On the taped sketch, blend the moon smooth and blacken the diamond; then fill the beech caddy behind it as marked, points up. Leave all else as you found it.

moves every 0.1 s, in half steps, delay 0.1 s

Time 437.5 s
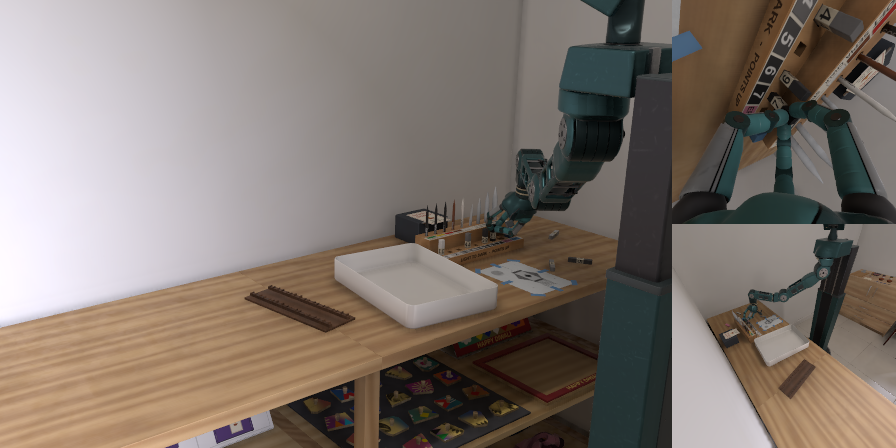C517 R617666782461573556455432558007t500496647i514508652m487507652e629616694

Rt500496500i502501499m497501499
Ri502501500
R501496496t500497500i502501500m498501500
R503478482501496496500t500493503i501501501m498501501
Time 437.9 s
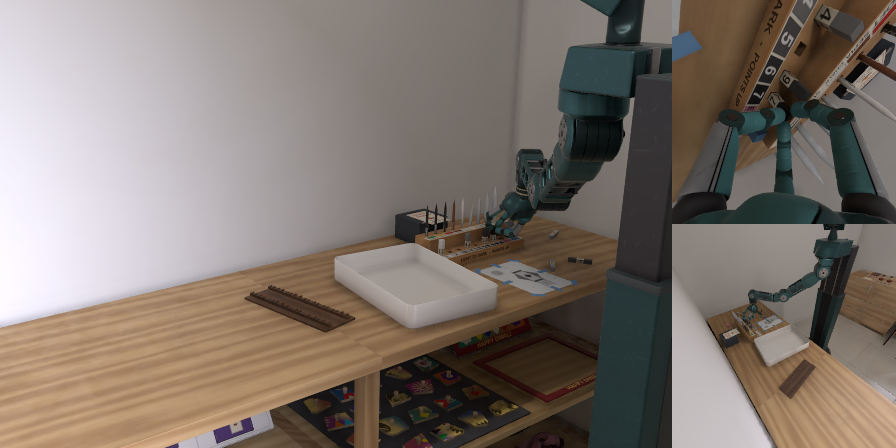C517 R617666782461573556455432558013t500492647i516509651m485509651e629616694

R501462464502488490500t500491504m498501501
R473468450508472477500t500491504
R442482442513456462500t500494503
R425492435515448454500
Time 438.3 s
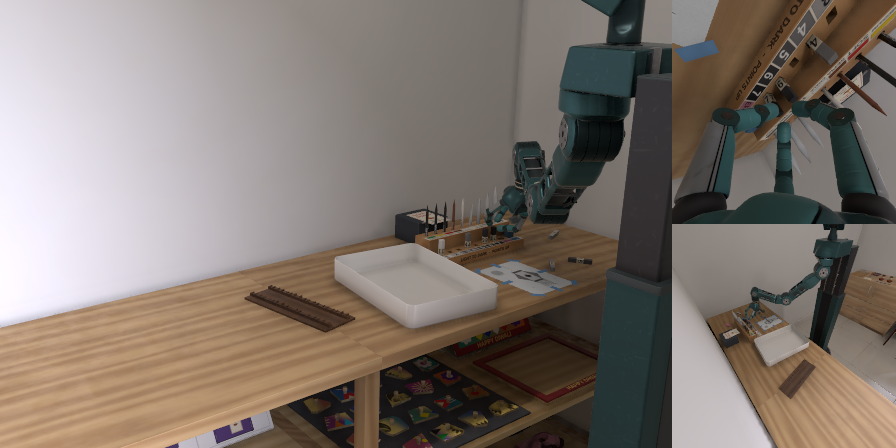C517 R612660772463577552434439543022t500482651i517510652m483510652e624625687

R424492429513448452500t500498501
R428488419513450452500
R432484410513450454500
R436482400513452454500
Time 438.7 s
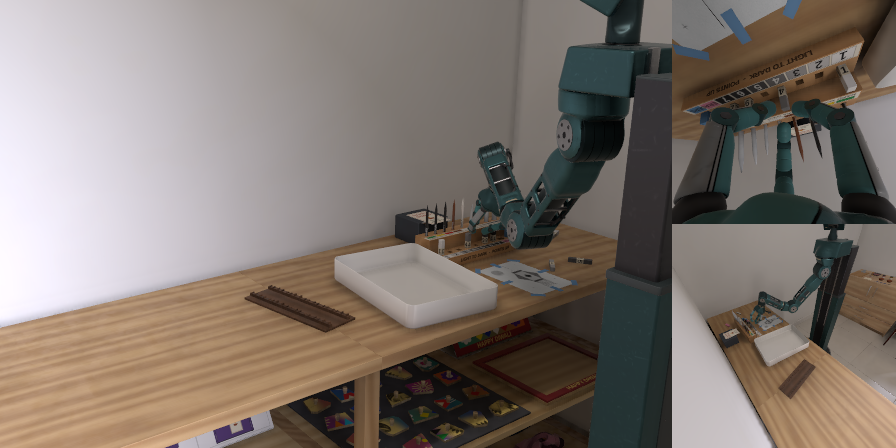C517 R596657754473584548406466507023t500480652i517510652m483510652e611636673

R438480397515454454500
R436480396515454454500
R436480398514454456500
R434480398514454460500
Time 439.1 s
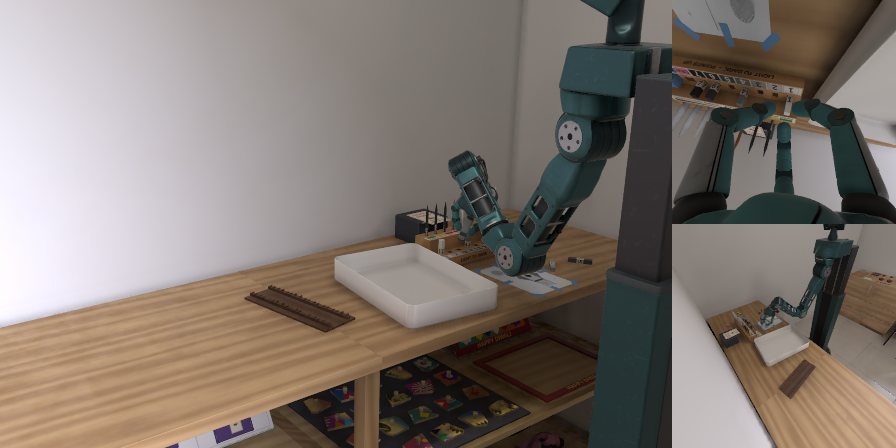C517 R583653732486585550404501471023t500480652i517510652m483510652e604644655

R432480399516452460500
R431482401516452460500
R429482401514450460500
R429482401514450460500
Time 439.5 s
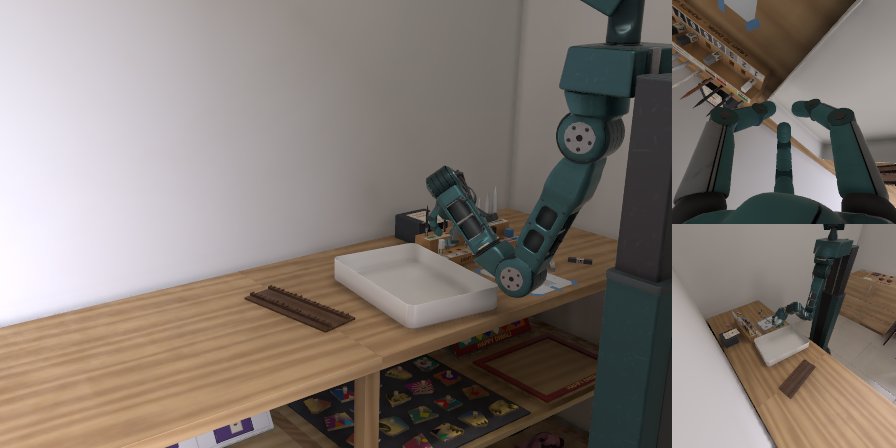C517 R568648710493583556426533441023t500480652i517510652m483510652e601648639

R434482400514450460500
R436480398514452460500
R439480395516452460500
R442480397516454460500
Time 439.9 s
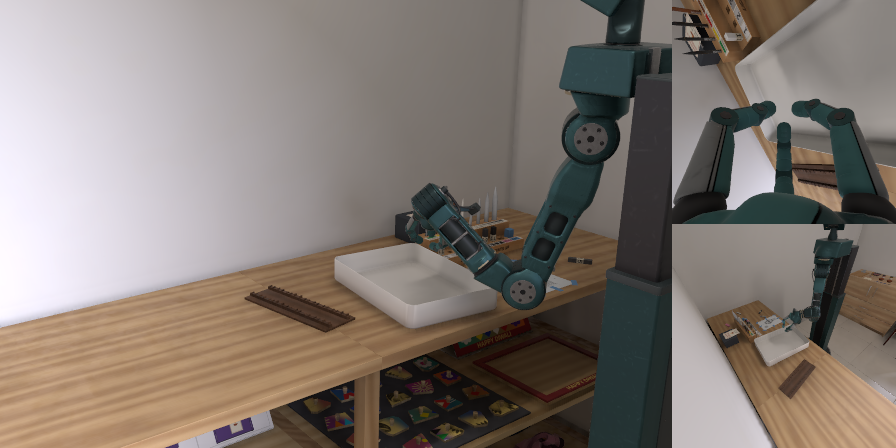C517 R554644687496577563466558426023t500480652i517510652m483510652e601650628

R447482404513456462500
R454486420510462469500
R465490440508472477500
R480494468504486489500
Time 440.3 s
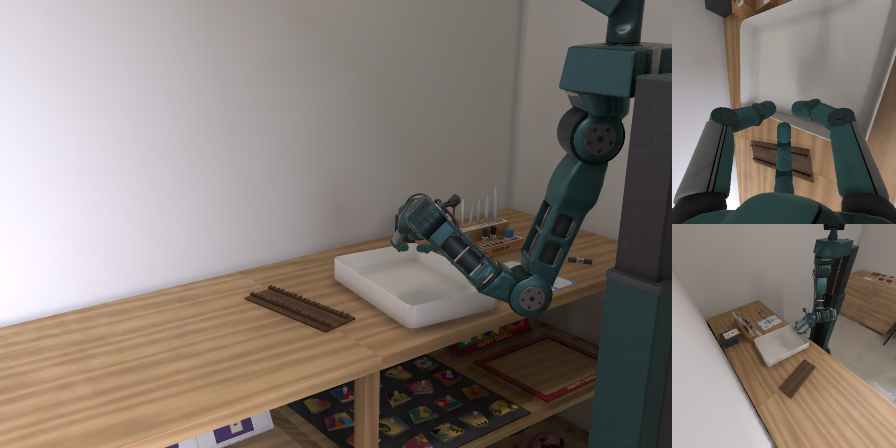C517 R544640670496572569502569428023t500480652i517510652m483510652e600649621

hold
hold
hold
R500500500500498500500
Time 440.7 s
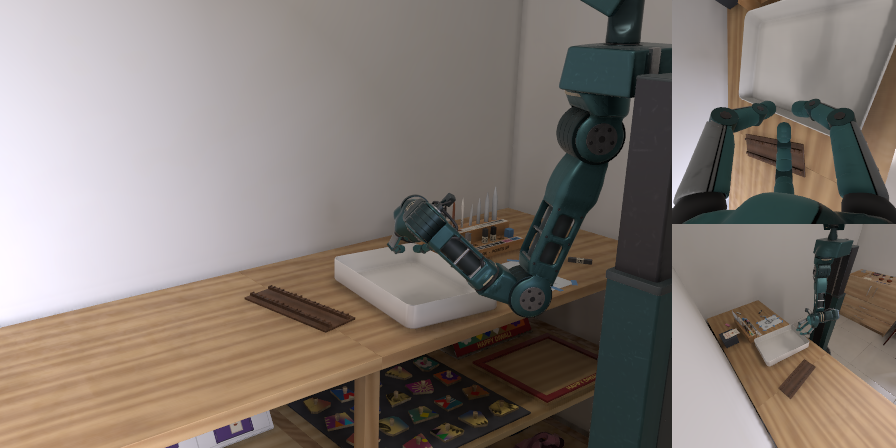C517 R543640669496572569504570428023t500480652i517510652m483510652e599649621

hold
R500500500500500500500 B498500498
B491500490
R500500500 B481500479
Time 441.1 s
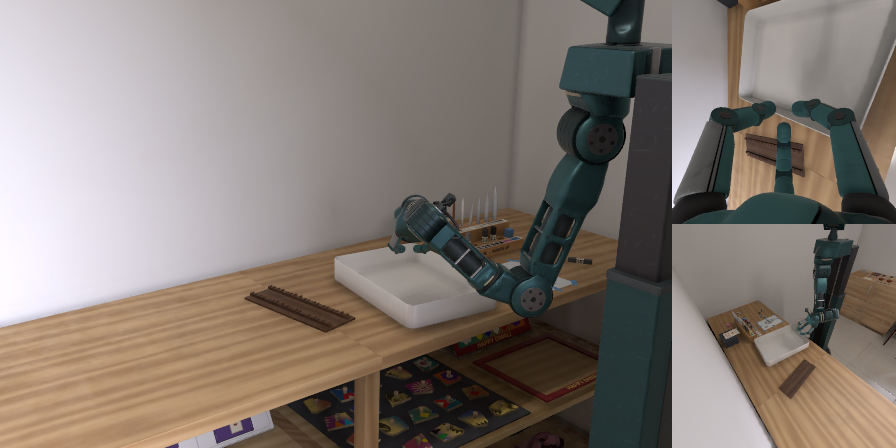C517 R544640669497572569504569428023t500480652i517510652m483510652e601649620

B471501468
R505496495 B463501458
B455502450
B447503442
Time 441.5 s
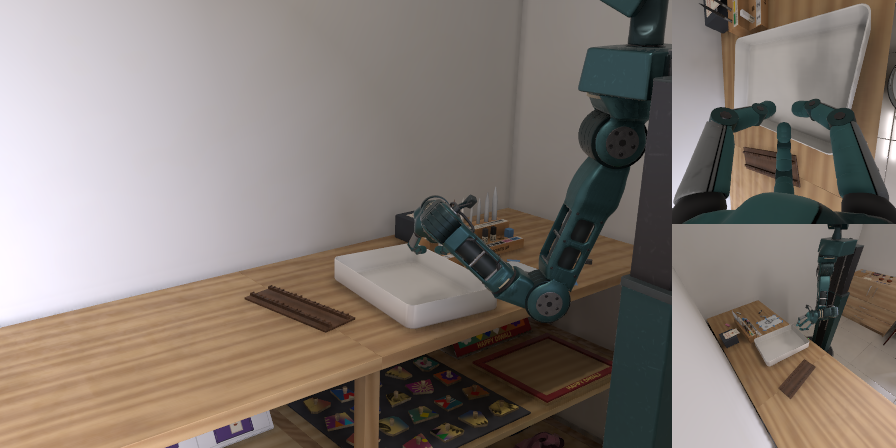C517 R561640666505572569495570428023t500480652i517510652m483510652e611649611

R500500500 B441503436
R502498498 B437504432
B434504427
B433505426
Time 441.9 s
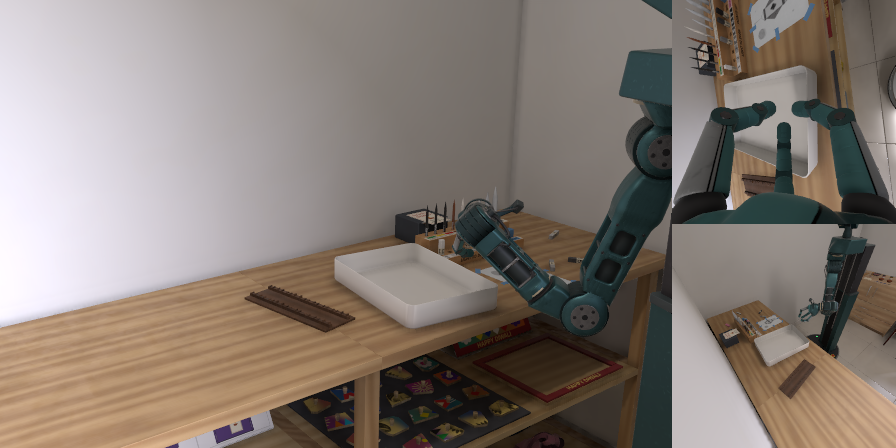C517 R589640658519572567480570431023t500480652i517510652m483510652e626649593

B433505426
B434505429
B436504433
B440504436
